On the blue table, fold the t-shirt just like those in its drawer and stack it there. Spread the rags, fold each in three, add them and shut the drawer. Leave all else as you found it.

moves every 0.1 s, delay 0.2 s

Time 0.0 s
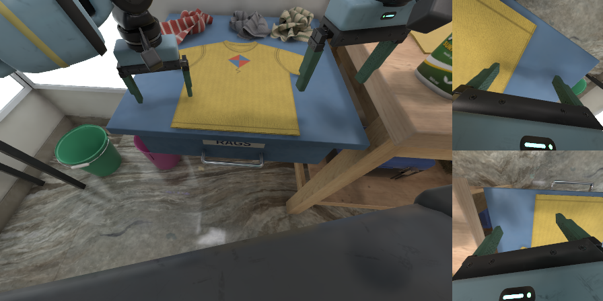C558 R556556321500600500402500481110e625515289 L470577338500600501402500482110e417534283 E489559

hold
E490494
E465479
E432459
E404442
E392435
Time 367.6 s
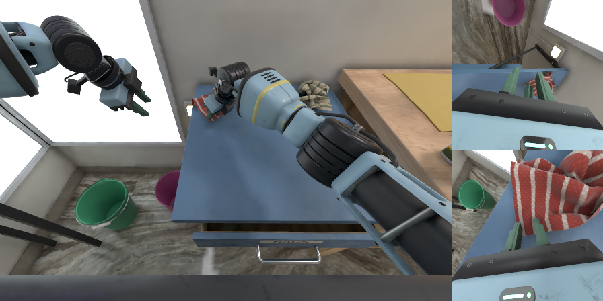C551 R494612382467588534571500571019e554562298 L449583357517591537500462593035e389523279 E500552

hold
R501504500500500499496
R501504500499500499500
R501504500499500499495
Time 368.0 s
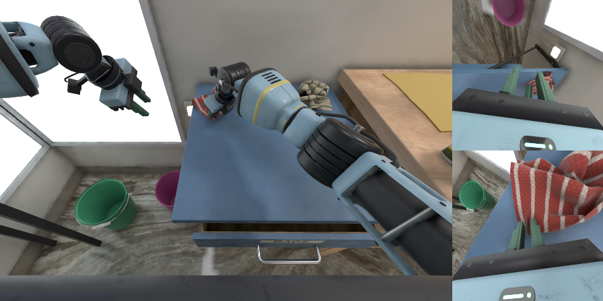C551 R494612382466588534571500571009e554562298 L449583357517591537500462593035e389523279 E500552

R501504500499500500495
hold
hold
hold
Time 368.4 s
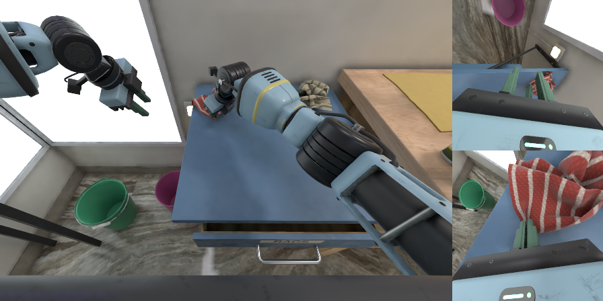C551 R494612382466588533571500571002e554562298 L449583357517591537500462593035e389523279 E500552

R500505500
hold
R501504500
hold
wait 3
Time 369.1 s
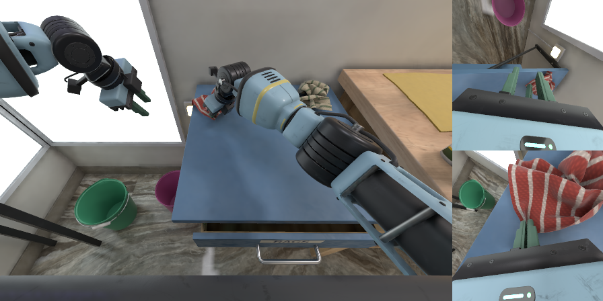C551 R494612382466588533571500571002e554561298 L449583357517591537500462593035e389523279 E500552

hold
hold
R500505500500500499500
hold
R501504500
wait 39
R505500496 L501500501
R510496491 L502500501
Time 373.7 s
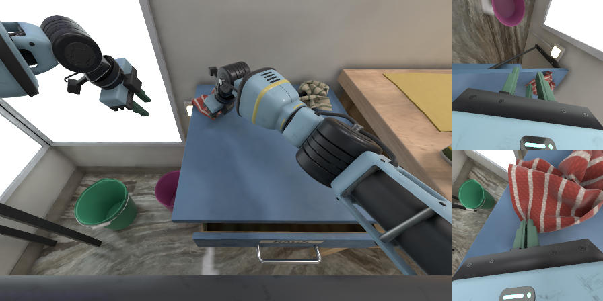C551 R494612382466588534571500571002e554561298 L449583357517591537500462593035e389523279 E500552

R516492486 L504500500
R519490482499499499500 L505500500500501501500
R521494480 L505501500499502502500
R521498479498498499500 L505501501499503503500
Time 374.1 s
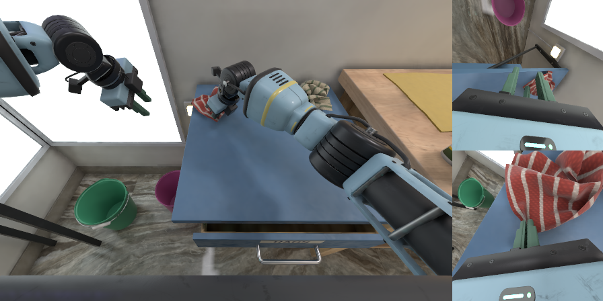C551 R499610377467588533571500571002e567565299 L450583357517591537500462593035e390522280 E500552

R522500478498498499500 L505501502499504503500
R521500478498498498500 L505500502499504503500
R521500478499498498500 L506500502499503503500
R521500478499498499500 L506501502499503503500
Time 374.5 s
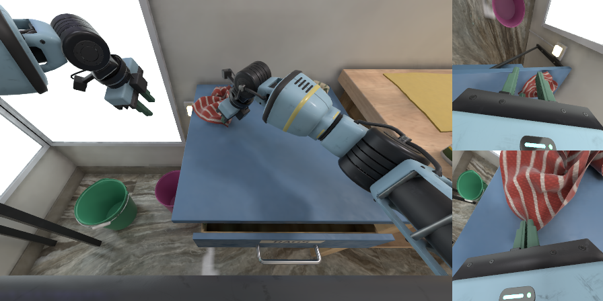C551 R507609369468589531569500572002e579568297 L452584358515592535505463593035e392522281 E500552

R521501477498497499500 L506501502499504503500
R521500476498497498500 L507501503500504503500
R521500476 L507501503500503503500
R521500475499498498500 L507501503499503503500
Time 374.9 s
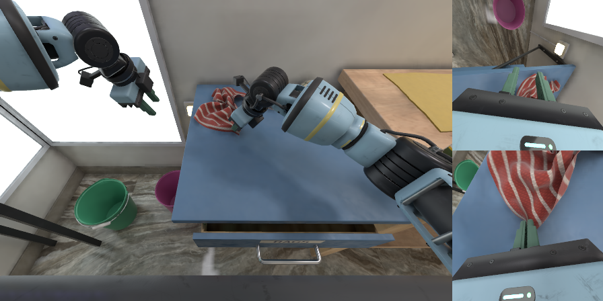C551 R517609358469591528566499575002e594571293 L454584359513594533513465593035e397522284 E500552

R521500475498498498500 L507501504499503503500
R521500475498498499500 L508501504499504503500
R522501474498498499500 L508501505499504503500
R521500475499498498500 L509501504499503503500
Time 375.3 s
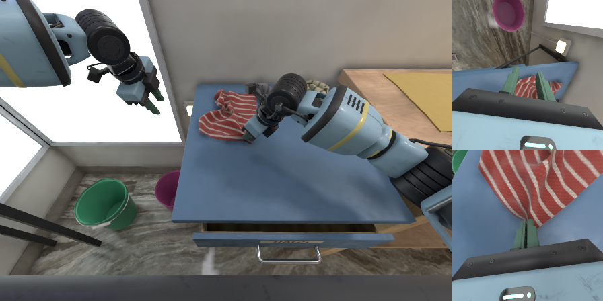C551 R525609348470592527565499576002e603572289 L457584360510594532518467593035e400521287 E500552

R516500480499498499500 L507501504500502502500
R511500485499498499500 L504501503500502501500
R506500492 L501500502
hold
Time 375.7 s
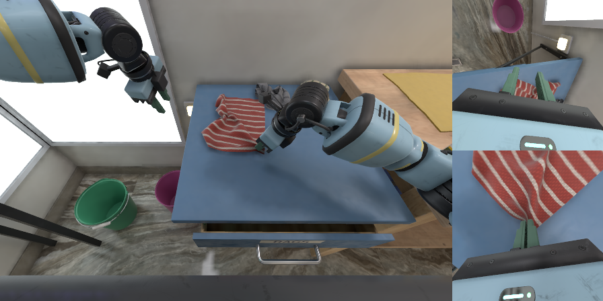C551 R534609337471593524562499578002e614572283 L461585362508595530524469592035e405522290 E500552

hold
hold
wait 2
R496492501
R492483502500499500500
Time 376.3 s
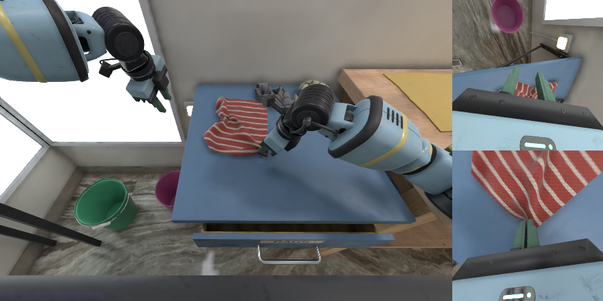C551 R535609336472593524562499579002e615572283 L461585362508595530524469592035e405522290 E500552

R488474503499498500500
R485469503499498500500
R484466503500498501500
R484467503500498501500
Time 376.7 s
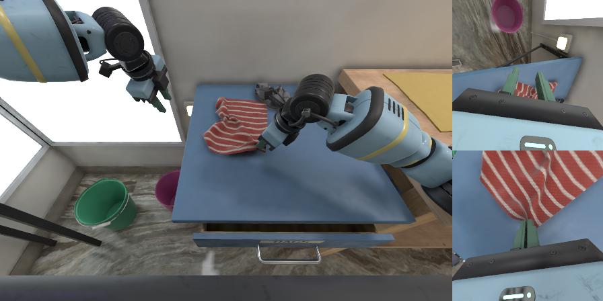C551 R532603337471593523561499580002e612569285 L461585362508595530524469592035e405522290 E500552

R485468503499498500500
R485468504499498500500
R484465504
R484464504
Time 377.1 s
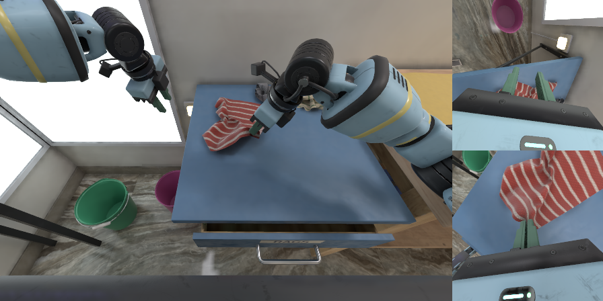C551 R525587338470593521558500582002e604561293 L461585362508595530524469592035e405522290 E500552

R484464504
R485466504
R488473504
R493482502
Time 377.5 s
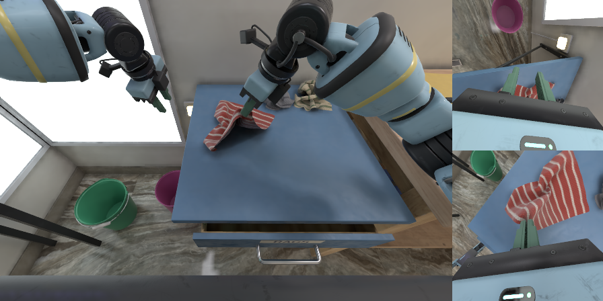C551 R518571340470593521557500582002e595552298 L461585362508595530524469592035e405522290 E500552

R501492500
R511500498
R520505497
R525507495
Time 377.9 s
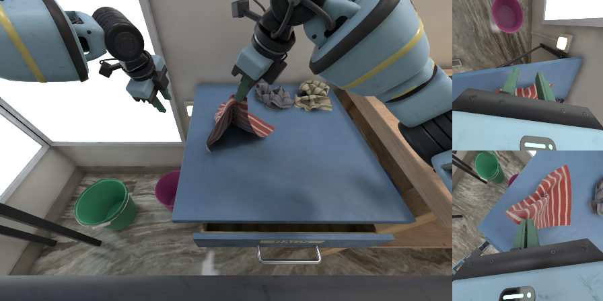C551 R516565341470593521557500582002e593549298 L461585362508595530524469592035e405522290 E500552

R526509495
R524511495
R522514497
R520517497
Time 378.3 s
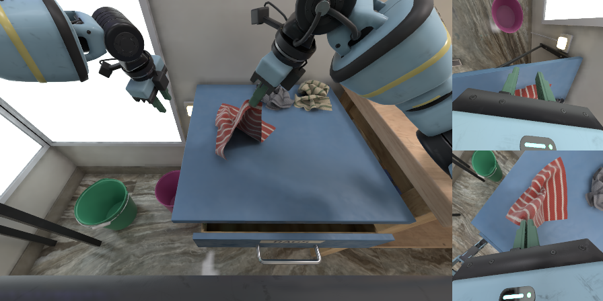C551 R526568339470593521558500582002e604553294 L461585362508595530524469592035e405522290 E500552

R519521498
R519525498
R518527497
R517527497
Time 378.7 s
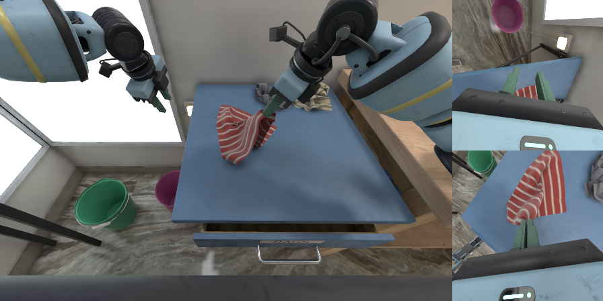C551 R535576338470593521557500582002e612558289 L461585362508595530524469592035e405522290 E500552

R517527497
R517526497
R516525497
R516524497
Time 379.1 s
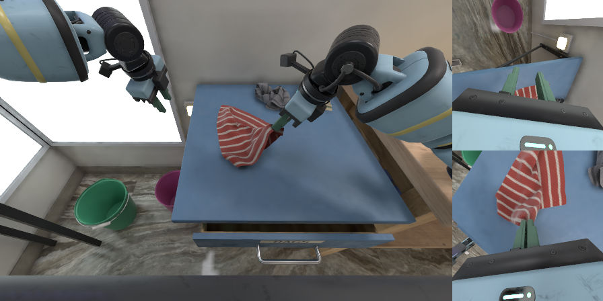C551 R542586337470593521557500582002e618562284 L461585362508595530524469592035e405522290 E500552

R516524497
R515523497
R514523497
R514522497
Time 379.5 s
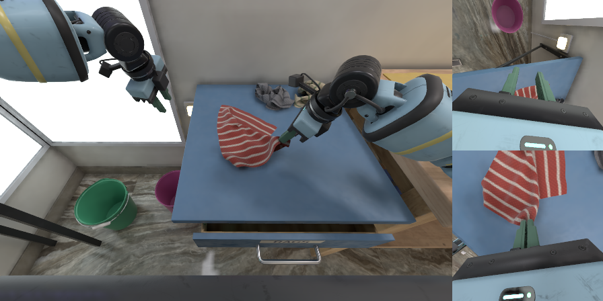C551 R549598335470593521557500582002e625568276 L461585362508595530524469592035e405522290 E500552

R511518497
R507512498
R503506499
hold
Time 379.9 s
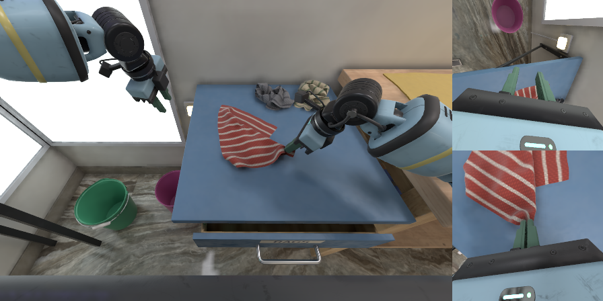C551 R554606334470593521557500582002e627570273 L461585362508595530524469592035e405522290 E500552

R500500500
hold
R500499500
R498492501501498500500 L501500497500500498500
R495483502501496500500 L501500493500499495500
R492474503501494499500 L501500489501498492500e485500491
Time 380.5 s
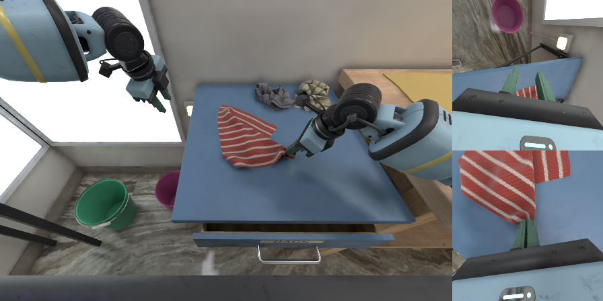C551 R555607334470593521557500582002e628570272 L461585362508595530524469592035e405522290 E500552

R490468504501493499500 L501500487501497490500
R489466504501492499500 L501500488501497490500
R489466504501492499500 L502500489500498489500
R489468505502492500500 L503501490498498488500
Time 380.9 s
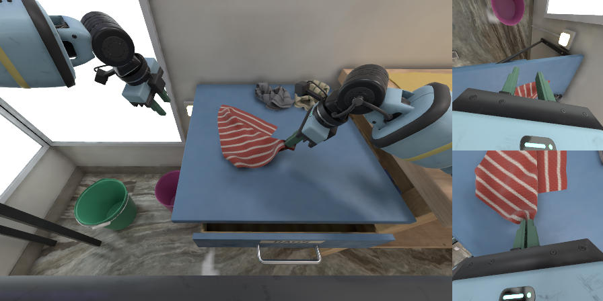C551 R552597335469593520551499586002e626566276 L462584358517593531518466592035e399522286 E500552

R489469505502492500500 L504501490495499486500
R488469504501492500500 L504502491493500485500
R488470504501492500500 L504503492492500485500
R488471504502492500500 L503503493492500485500
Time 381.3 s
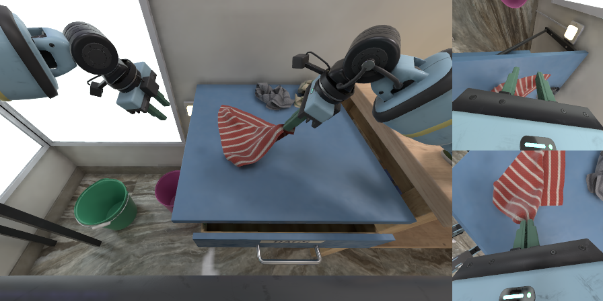C551 R547583337467593518540496592002e621561282 L463585353533590529510466594035e392526282 E500552

R489471504502492501500 L504503493492500485500e493513497
R489470504502492501500e489482510 L504503493492500485500
R489470504502492500500 L505503492492500485503
R490468504502492500500 L504502491493500486500
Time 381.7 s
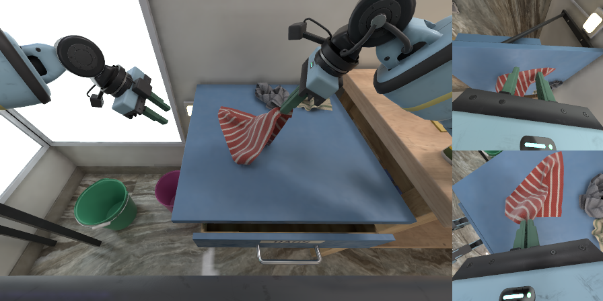C551 R542570338465592516529494596002e616554287 L465586350552583519503476597035e388532280 E500552

R490469504502492501500 L504504491494501487508
R491466504503491501500 L508502490496501488500
R492466504503491501500 L510502489497501489505
R492465504503491501500 L512501488498501490500
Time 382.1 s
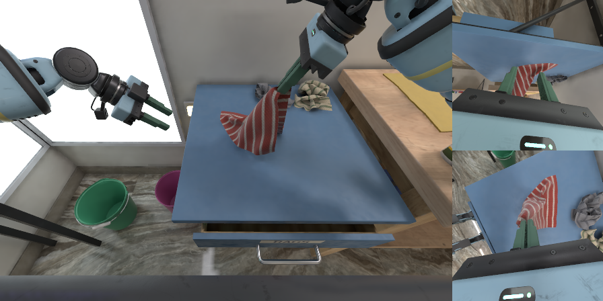C551 R537555341462591514515491598002e609545292 L467588346570571510500487599043e385541278 E500552

R493466503502492501500e488476505 L513502488498501491500
R494473503502494501500e491479503 L511501490498501492500
R496481502502495501500e492486503 L508501493499501494500
R499490501e497492501 L504501497
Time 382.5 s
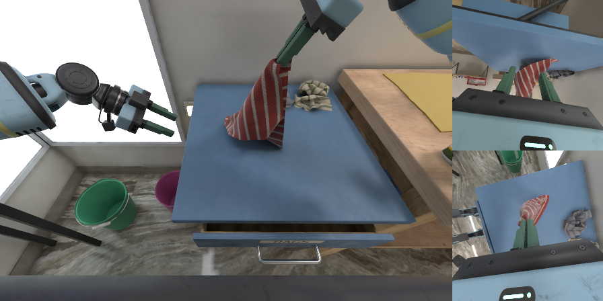C551 R534541342459590513503488599002e604536295 L472588341579560506500490600048e383546276 E500552

R500497500e500496500 L502500499500500499503
Re500500500
L500500500
hold
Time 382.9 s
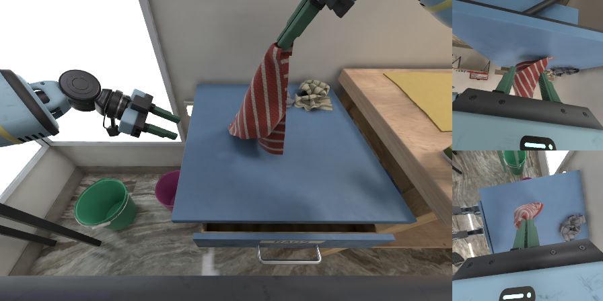C551 R534536342458590512500486599002e603533295 L474588340582557505500491600051e383547275 E500552

hold
hold
hold
hold
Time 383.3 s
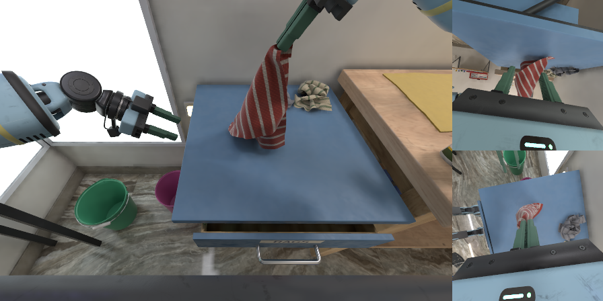C551 R534537343458590513500486599002e603534295 L474589340582557505500491600051e383547276 E500552

hold
hold
hold
hold
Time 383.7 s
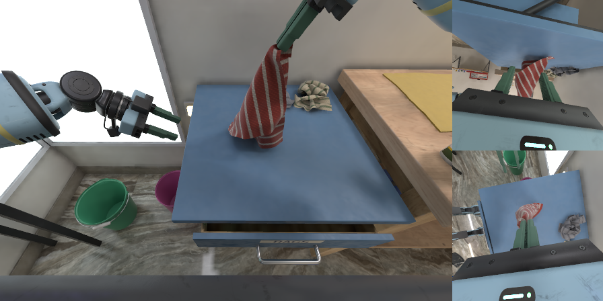C551 R534537343458590513500486599002e603534295 L474589340582557505500491600051e383547276 E500552

hold
hold
hold
hold
